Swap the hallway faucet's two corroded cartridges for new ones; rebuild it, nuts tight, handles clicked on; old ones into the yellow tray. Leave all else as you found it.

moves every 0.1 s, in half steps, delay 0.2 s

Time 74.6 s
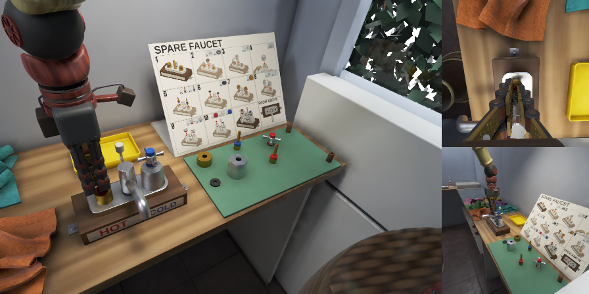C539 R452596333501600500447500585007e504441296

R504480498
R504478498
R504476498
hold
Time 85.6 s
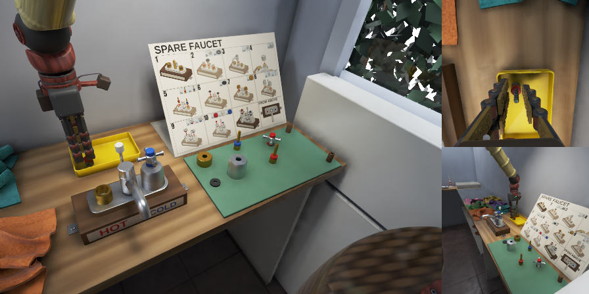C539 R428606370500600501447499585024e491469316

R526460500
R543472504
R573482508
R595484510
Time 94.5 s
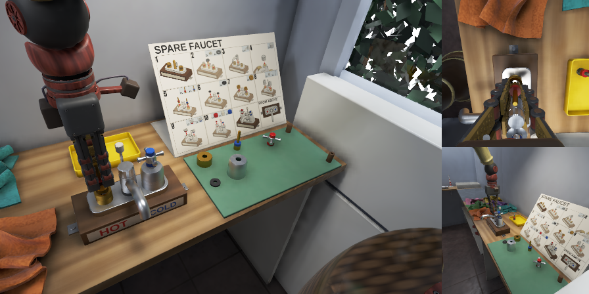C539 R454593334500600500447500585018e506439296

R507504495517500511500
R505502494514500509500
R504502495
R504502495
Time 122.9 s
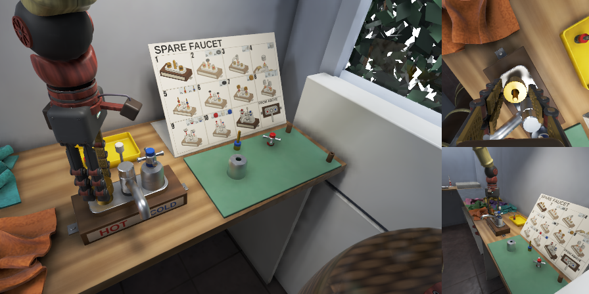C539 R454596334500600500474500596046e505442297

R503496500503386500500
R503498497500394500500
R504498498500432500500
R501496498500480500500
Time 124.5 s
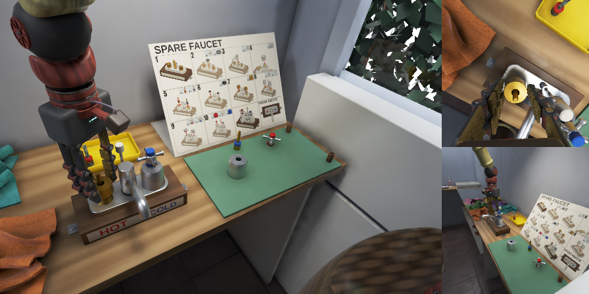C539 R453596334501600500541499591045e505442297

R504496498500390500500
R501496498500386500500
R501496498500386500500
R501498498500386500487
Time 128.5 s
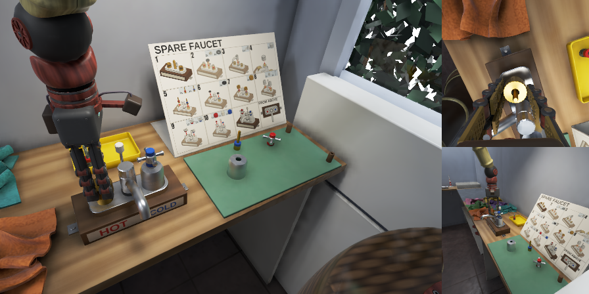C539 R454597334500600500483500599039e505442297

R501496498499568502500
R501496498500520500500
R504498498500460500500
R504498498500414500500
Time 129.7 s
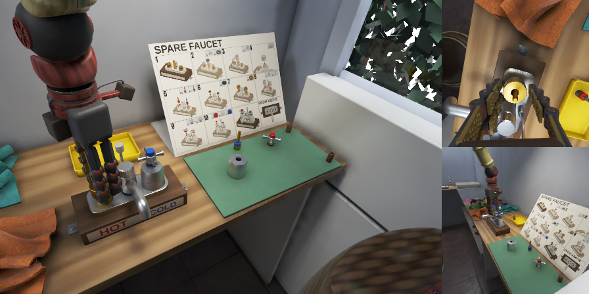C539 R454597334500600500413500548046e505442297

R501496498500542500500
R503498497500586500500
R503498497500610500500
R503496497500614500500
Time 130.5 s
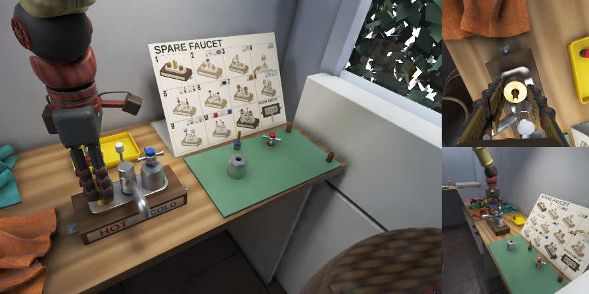C539 R454597334500600500483500599039e505442297

R501496498500570500500
R504498498500520500500
R503498500500458500500
R504498498500414500500
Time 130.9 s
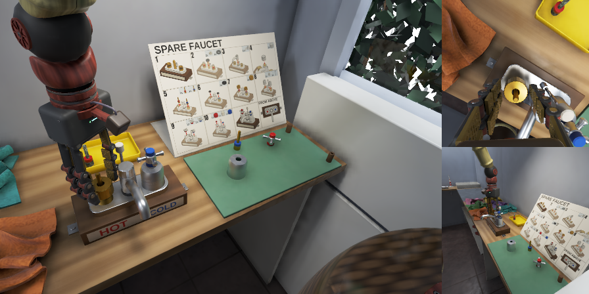C539 R453597334500600500542500591047e505442297

R503496500500390500500
R503496497500386500500
R501496498500386500500
R501496498500386500487
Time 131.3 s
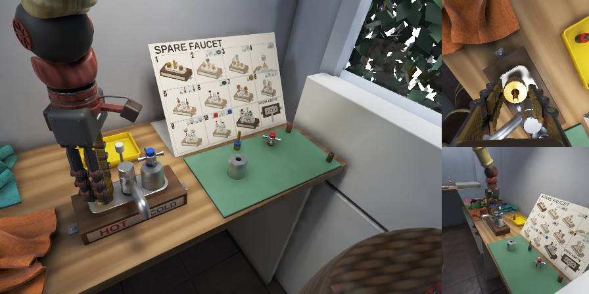C539 R454597334500600500474500596046e505442297

R503496500501386498500
R504496498503392500500
R503496497500430500500
hold
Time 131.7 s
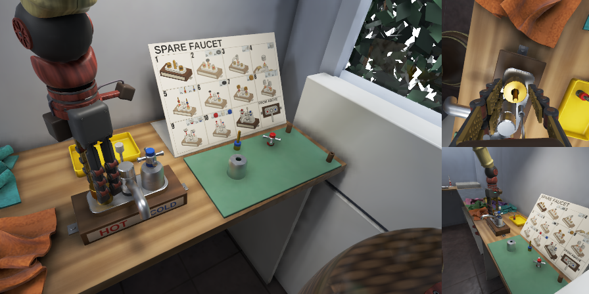C539 R454597334500600500413500548042e505442297

hold
hold
R503496497502546501500
R503496497502590501490
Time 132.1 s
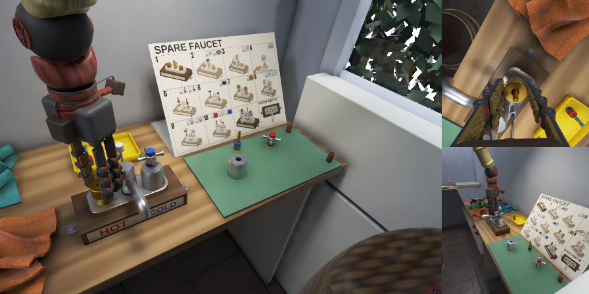C539 R454597334500600500407500538039e505442297

R503496497499612502500
R503496497499614502500
R503496497500616503500
R503496497500614503510
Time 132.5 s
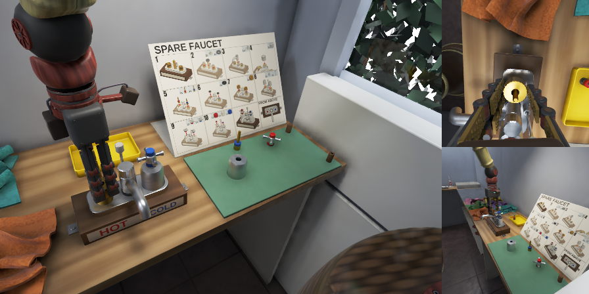C539 R454597334500600500454500589039e505442297

R503496497500614503507
R501496498500608500500
R501496498500570500500
R501496498502520501500
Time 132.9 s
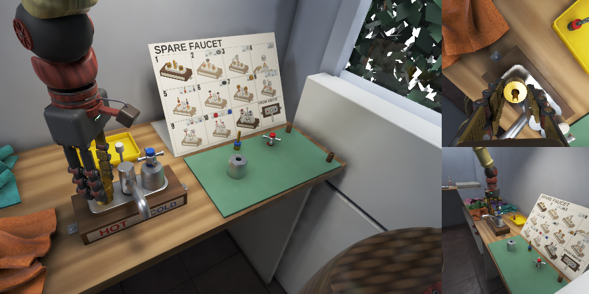C539 R454597334500600500532500595043e505442297

R504498498502458501500
R504496498500412500500
R503496500500390500500
R502496501500386500500
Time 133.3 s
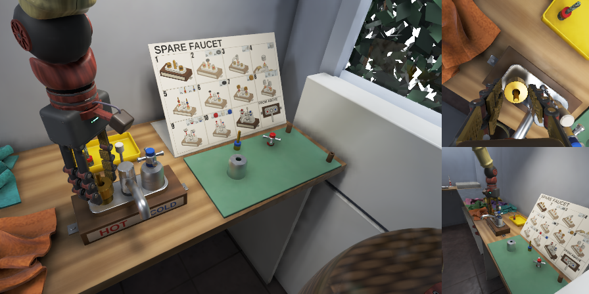C539 R454597334500600500523500597046e505442297

R501498498500386500500
R501496498500386500486
R503496497501386498500
R504496498503394500500
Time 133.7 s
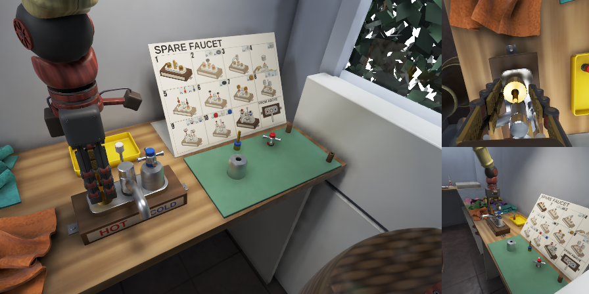C539 R454597334500600500438500578046e505442297

R503496497500432500500
R503496497500480500500
R503496497500540500500
R503496497500586500500
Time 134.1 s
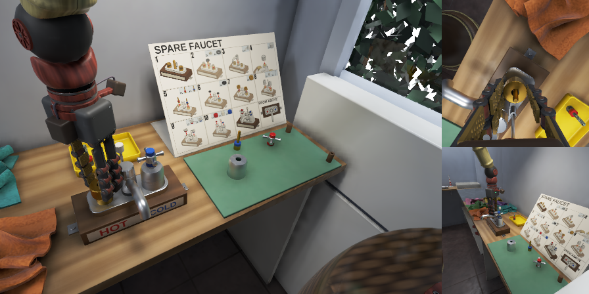C539 R454597334500600500408500538040e505442297

R504496498499610502500
R503496497499616502490
R503496497499616502500
R503496497500614500510
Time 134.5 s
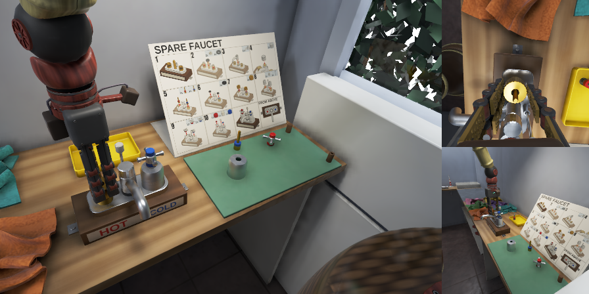C539 R454597334500600500454500589039e505442297

R503496497502614501507
R503496497500606503500
R503496497500568503500
R503496497500520500500
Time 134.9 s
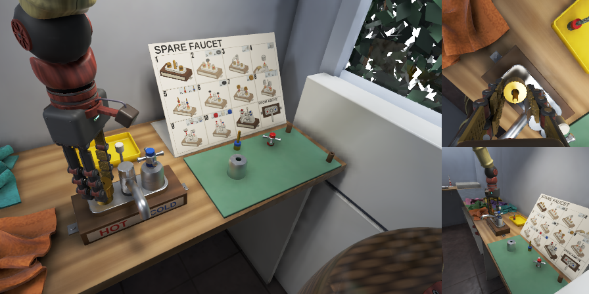C539 R454597334500600500523500597039e505442297

R501496498500460500500
R502496501500414500500
R503498500500390500500
R503496500500386500500
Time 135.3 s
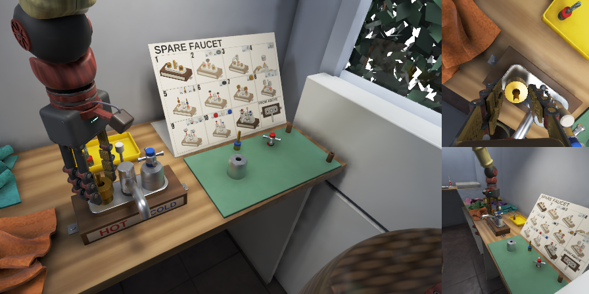C539 R454597334500600500514500599046e505442297

R503496497500386500500
R501496498500386500486
R503496497502386501500
R503496500502394501500
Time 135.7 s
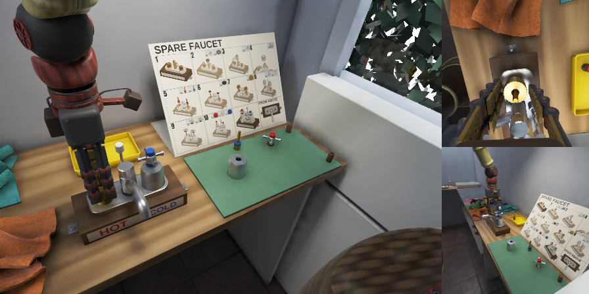C539 R454597334500600499438500578046e505442297

R504496498501432498500
R501496498501480498500
R501496498500540500500
R503498497499586502500
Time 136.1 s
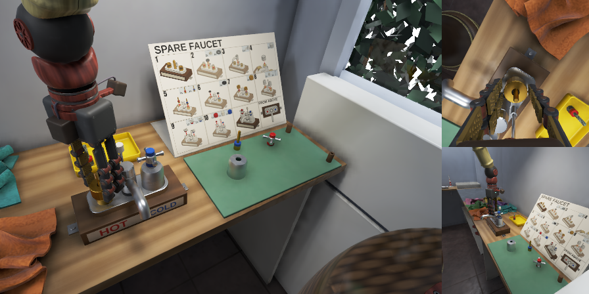C539 R454597334500600500408500540040e505442297

R504498498499610502500
R503496497500614500500
R503496497500614500490
R503496497502614501510
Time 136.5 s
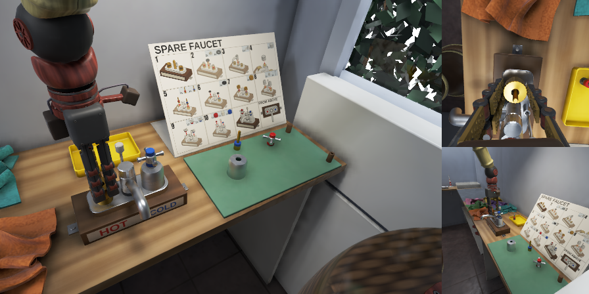C539 R454597334500600500454500589039e505442297

R503496497500614503507
R503496497500608503500
R503496497500570500500
R503498497500520500500
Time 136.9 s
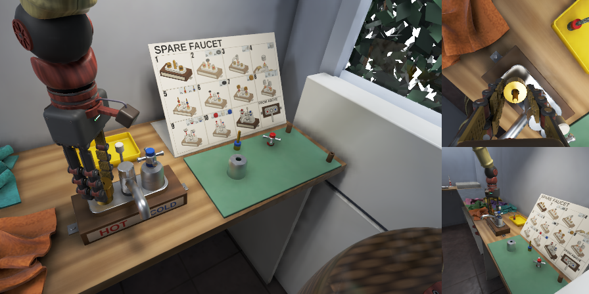C539 R454597334500600500523500597039e505442297

R502498501500458500500
R503498500500412500500
R503496500500390500500
R503496497500386500500
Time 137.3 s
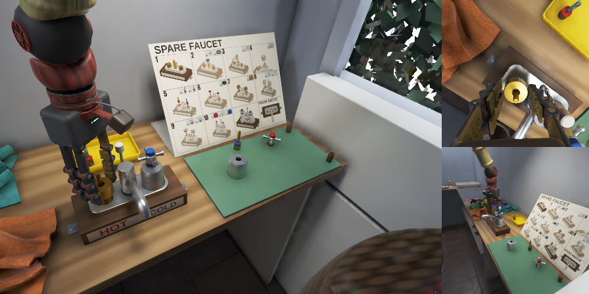C539 R454597334500600500524500597046e505442297

R501496498500386500500
R501496498500386500486
R503496500500386500500
R504496498502394501500
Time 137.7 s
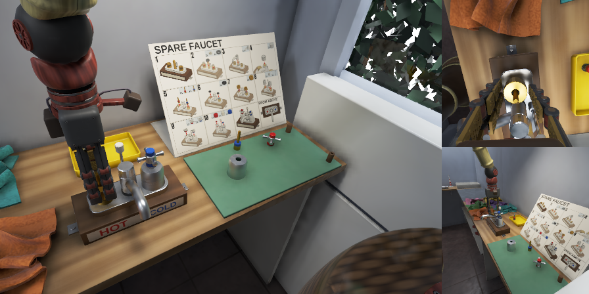C539 R454597334500600500438500578046e505442297

R503496497502432501500
R503496497500472500500
hold
hold
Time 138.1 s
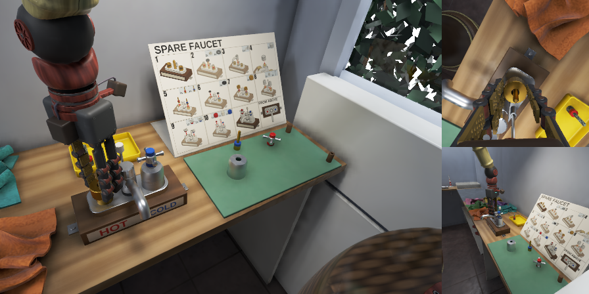C539 R454597334500600500407500538040e505442297

R503496497500546500490
R503496497500592500500
R503496497500612500500
R503496497500614500500
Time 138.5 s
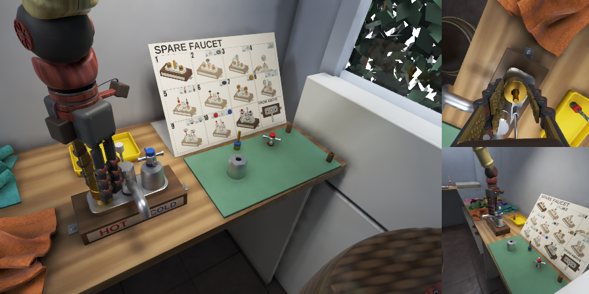C539 R454597334500600500417500556039e505442297

R503496497500614500500
R503496497499616502510
R503496497500616503507
R503496497502608501500
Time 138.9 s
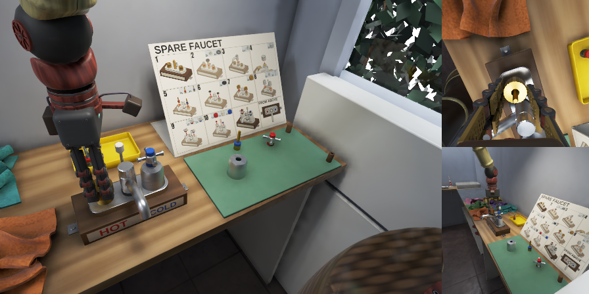C539 R454597334500600500483500598039e505442297

R501496498500568500500
R501496498500518500500
R503496500500458500500
R504498498500414500500
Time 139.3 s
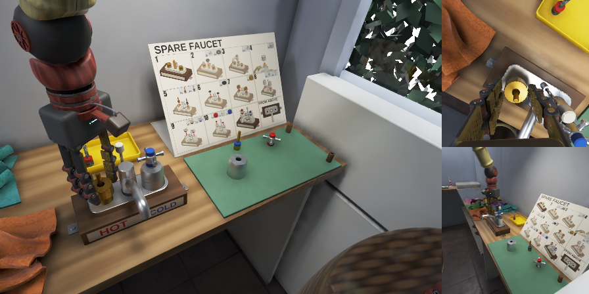C539 R454597334500600500542500591049e504442297

R503498500500392500500
R503496500500386500500
R501496498500386500500
R503496497500386500486
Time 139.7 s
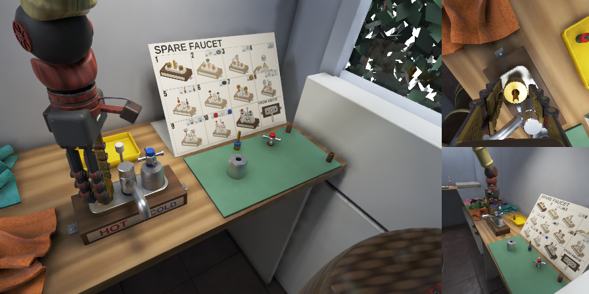C539 R454597334500600500474500597046e505442297

R503496497500386500500
R504496498502392501500
R503496500502430501500
R504496498500480500500
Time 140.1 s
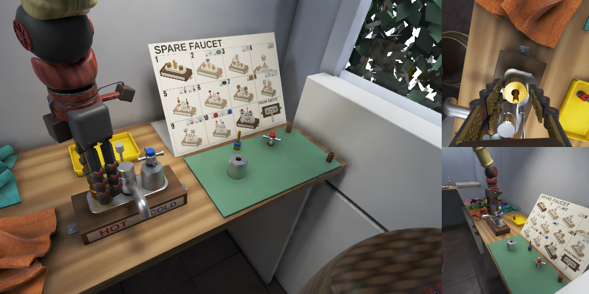C539 R454597334500600500413500548046e505442297

R501496498500542500500
R503496497500588500500
R503496497500610500500
R503496497500614500500
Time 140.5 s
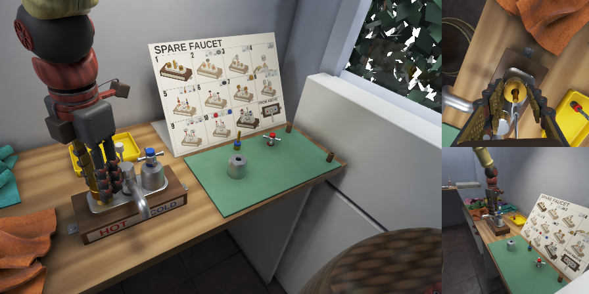C539 R454597334500600500417500556040e505442297

R503496497499614502490
R503496497499614502510
R503496497499614502507
R503496497499606502500
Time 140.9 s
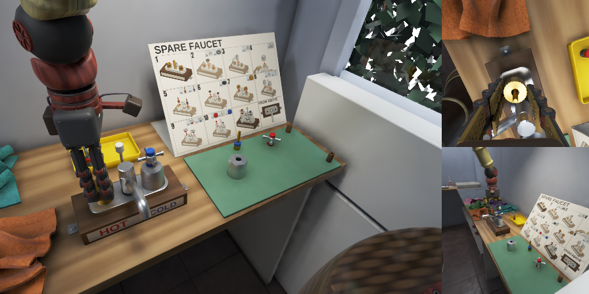C539 R454597334500600500483500599039e505442297

R501496498499568502500
R503496500500520500500
R503498500500460500500
R501498498500414500500
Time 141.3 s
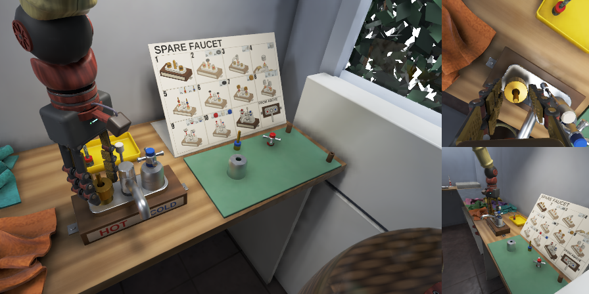C539 R454597334500600500541500591046e505442297

R503498497500390500500
R501496498500386500500
R504496498500386500500
R503496500502386501486
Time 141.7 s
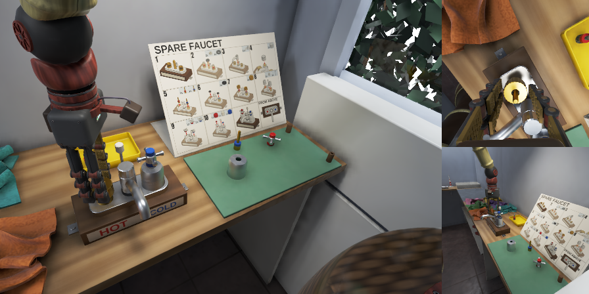C539 R454598334500600500484500599046e504443297

R504496498502386501500
R503496497501392498500
R501496498501432498500
R501496498500480500500
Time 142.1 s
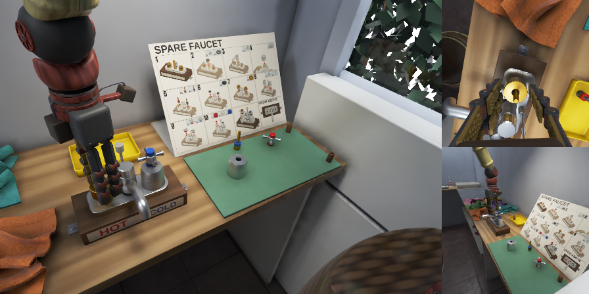C539 R454598334500600500417500556046e505442297

R503496500500540500500
R503496500500586500500
R501496498500610503500
R501496498500616503490
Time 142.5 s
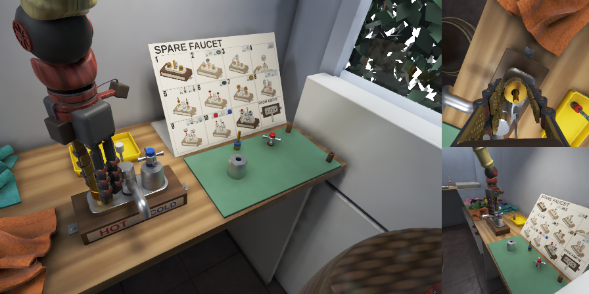C539 R454597334500600500423500563040e504443297

R504496498500616503500
R504496498502614501510
R503496497502614501506
R503496497502606501500
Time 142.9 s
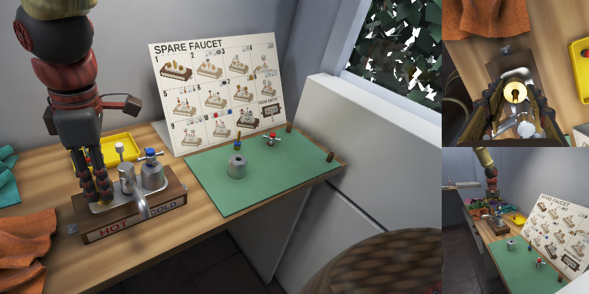C539 R454598334500600500484500599039e505443297

R501496498502568501500
R503496500500520500500
R503498500500460500500
R503498500500414500500
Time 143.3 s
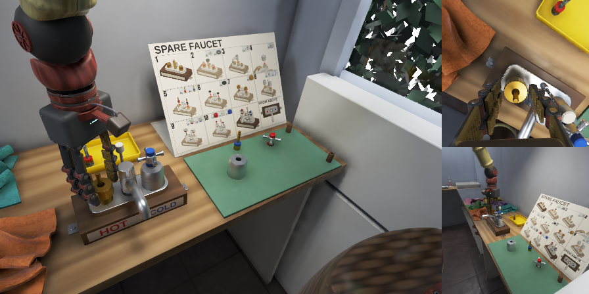C539 R454597334500600500542500591045e504443297

R503498497500390500500
R503496497500386500500
R503496497500386500500
R501496498500386500487
